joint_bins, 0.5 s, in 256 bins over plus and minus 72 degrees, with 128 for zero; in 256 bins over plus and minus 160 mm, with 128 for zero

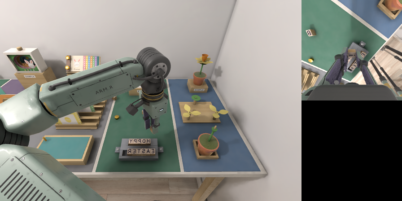R joints -76 103 68 129 -113 -98 -7, 562 45 104, 1 -1 -100, -77 -63 0, 21. Torso joints 597. Base. Camera 240 11 513, 75 10 -66, 13 -99 0

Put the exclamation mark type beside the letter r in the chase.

91 124 129 139 129 130 204 36 128 128 128 128
